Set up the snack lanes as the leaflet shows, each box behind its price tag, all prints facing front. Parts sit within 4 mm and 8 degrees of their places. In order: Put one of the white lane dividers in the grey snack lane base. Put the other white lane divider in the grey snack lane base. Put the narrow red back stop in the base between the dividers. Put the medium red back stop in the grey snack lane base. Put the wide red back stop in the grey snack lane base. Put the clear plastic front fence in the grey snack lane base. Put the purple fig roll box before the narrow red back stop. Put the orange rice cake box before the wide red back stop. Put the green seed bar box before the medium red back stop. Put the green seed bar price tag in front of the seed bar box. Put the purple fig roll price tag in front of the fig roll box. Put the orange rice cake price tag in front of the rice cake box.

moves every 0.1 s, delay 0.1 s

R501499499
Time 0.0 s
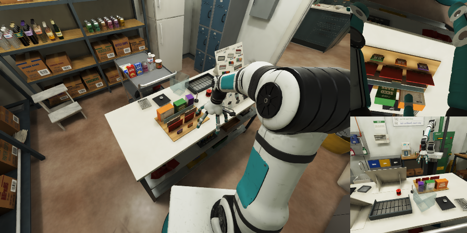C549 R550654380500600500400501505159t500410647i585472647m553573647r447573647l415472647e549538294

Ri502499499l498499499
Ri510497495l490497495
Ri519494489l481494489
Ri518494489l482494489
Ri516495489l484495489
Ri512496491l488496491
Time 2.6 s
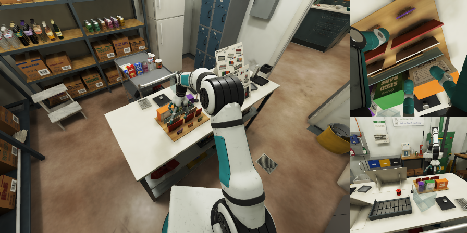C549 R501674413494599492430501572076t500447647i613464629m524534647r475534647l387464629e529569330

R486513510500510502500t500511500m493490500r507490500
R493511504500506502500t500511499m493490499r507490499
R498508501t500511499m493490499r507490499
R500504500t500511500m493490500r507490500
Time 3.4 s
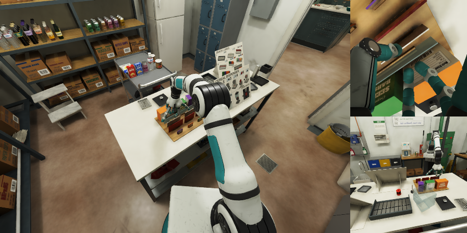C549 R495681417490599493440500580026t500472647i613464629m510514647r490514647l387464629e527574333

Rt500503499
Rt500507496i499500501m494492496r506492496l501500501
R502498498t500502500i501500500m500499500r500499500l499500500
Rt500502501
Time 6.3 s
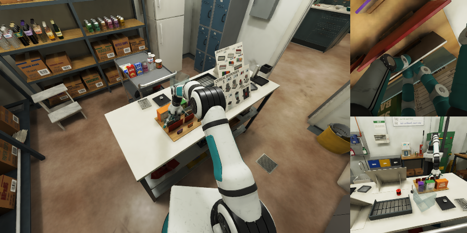C549 R496697416490599493440500580002t500493646i609465633m506507648r494507648l391465633e527581337

Rt500516489i496501503m489485488r511485488l504501503
Ri498501502l502501502
Ri499500501l501500501
hold
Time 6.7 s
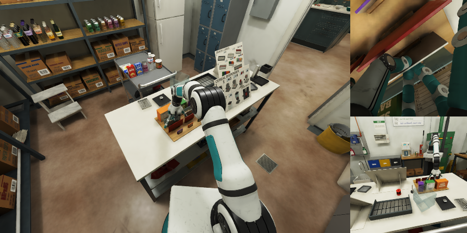C549 R496697416490599493440500580000t500494645i600468640m506508647r494507647l400467640e527581337

hold
R501496499
R501493499
R501486498
R501478498
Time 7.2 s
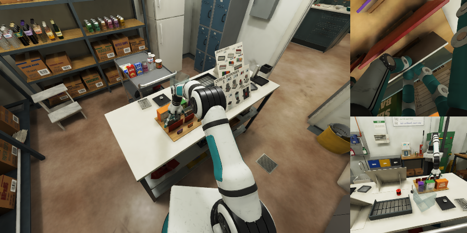C549 R497695416490599493440500580000t500494645i599468640m506508647r494507647l401468640e527579336

R501467499
R501460500
R501455499
R501455499
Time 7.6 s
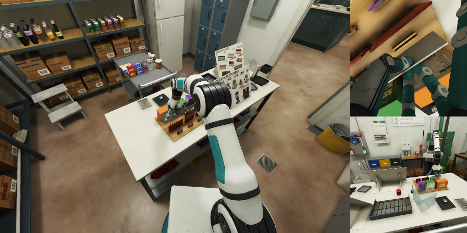C549 R497681416490599493440500580000t500494645i599468640m506508647r494507647l401468640e528574333

R501460499
R501467499
R501476499
R500484499
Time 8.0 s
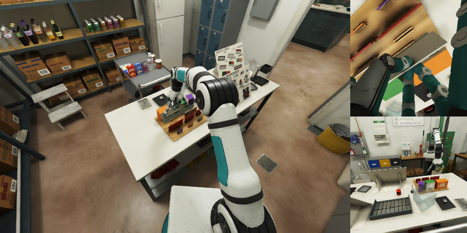C549 R497664416490599493440500580000t500494645i599468640m506508647r494507647l401468640e529566328

R501492499t500517488i500500499m489486489r511486488l500500499
hold
hold
hold
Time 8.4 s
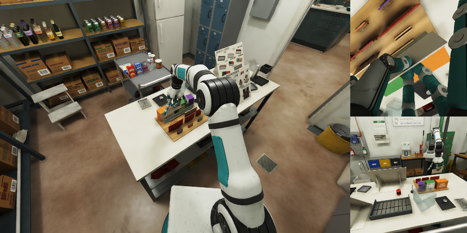C549 R497662416490599493440500580001t500495645i596469643m506508647r494508647l404469643e530566328

B501499501
B504495502
R501499499 B508490503
B513485505
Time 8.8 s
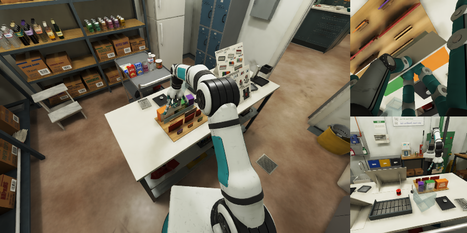C549 R497662416491599493440500580001t500495645i595469643m506508647r494508647l405469643e530566328

B517480508
B521475509
B524471511
B528468512
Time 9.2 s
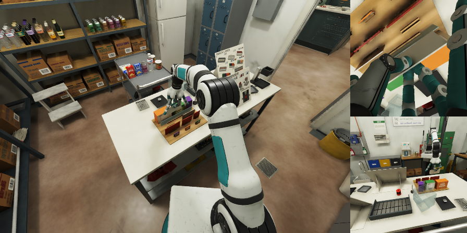C549 R497662416490599493440500580001t500495645i595469643m506508647r494508647l405469643e530566328

B531464514
B535460515
B538456516
B540454518
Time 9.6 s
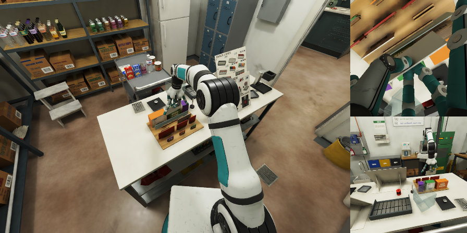C549 R497662416491599493440500580001t500495645i595469643m506508647r494508647l405469643e530566328

B541452519
B543450519
B545448520
B547446520
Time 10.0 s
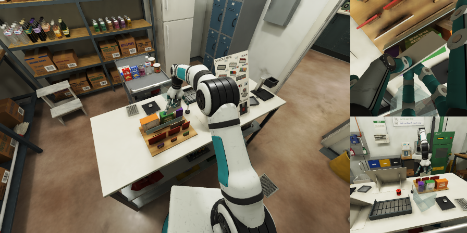C549 R497662416491599493440500580001t500495645i595469643m506508647r494508647l405469643e527566326

B547445520
B547445521
B547446521
B547447520
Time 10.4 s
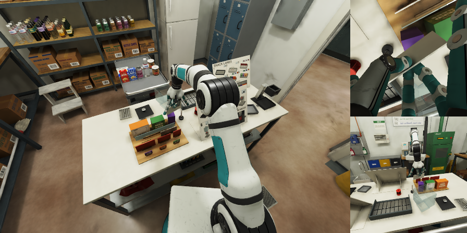C549 R496662416490599493440500580001t500495645i595469643m506508647r494508647l405469643e529566328

Rt500517488m489487490r512486489 B546448520
B545449520
B543450519
B541452518
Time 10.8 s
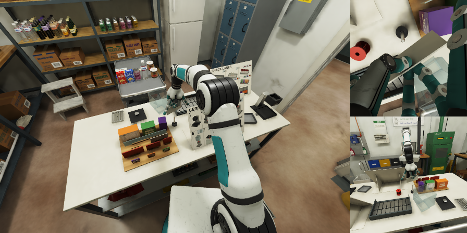C549 R496662416490599493440500580001t500495645i595469643m506508647r494508647l405469643e527566326

B538455517
B535459516
B533462514
B530466513
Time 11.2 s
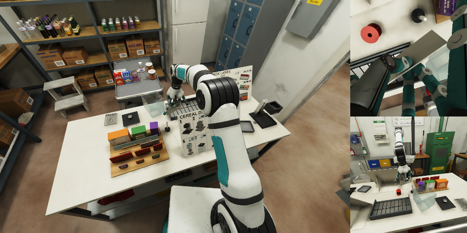C549 R496662416490599493440500580001t500495645i595469643m506508647r494508647l405469643e527566326

B526469512
B522473510
B518478508
B515483506
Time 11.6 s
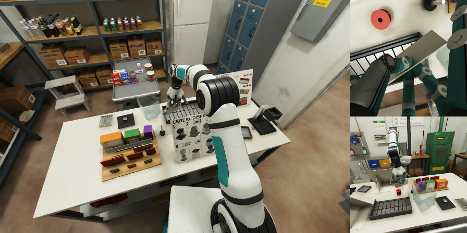C549 R496662416490599493440500580001t500495645i595469643m506508647r494508647l405469643e528566327

B511488505
B506493503
hold
hold
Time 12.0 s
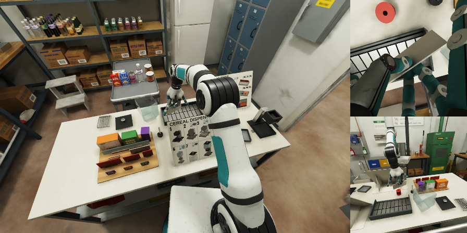C549 R496662416490599493440500580001t500495645i595469643m506508647r494508647l405469643e529566327

hold
hold
hold
hold
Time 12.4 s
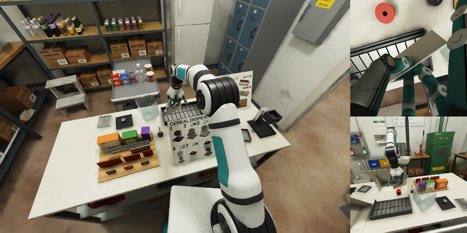C549 R496662416490599493440500580001t500495645i595469643m506508647r494508647l405469643e529566328

hold
hold
R501502499
R501509499e499511501
R501517499e500519501
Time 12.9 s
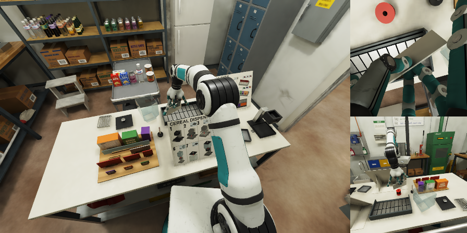C549 R496663416490599493440500580001t500495645i595469643m506508647r494508647l405469643e529566328

R501521499e500523501
R501520499e500522501
R501517498e500521500
R501510498e500517500
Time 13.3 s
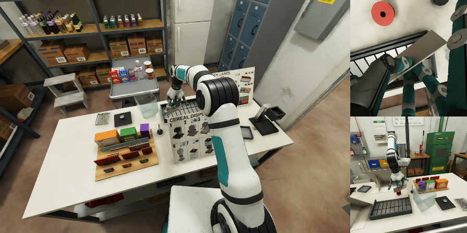C549 R497664416490599493440500580001t500495645i595469643m506508647r494508647l405469643e529565328

R501503499
hold
Rt500517488r513486488
hold
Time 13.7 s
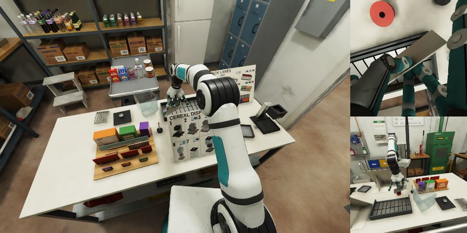C549 R496662416490599493440500580001t500495645i595469643m506508648r494508647l405469643e529566328

hold
R503499499500501500500
R505499499500503500500
R506500499499505500500
